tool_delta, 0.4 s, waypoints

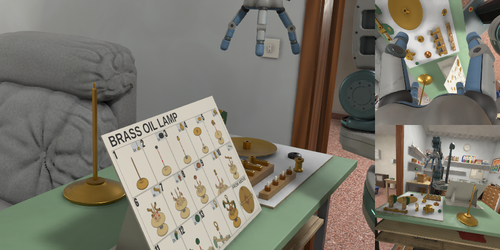R 196 123 1269, 0 100 0, -15 0 -99, 160, tips 0 -93 158, 93 0 158, 0 93 158, -93 0 158. Base. Camera 498, 1 26 96, 100 -4 0

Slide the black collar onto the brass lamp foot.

R500502500500500500500i500500500 B515500471
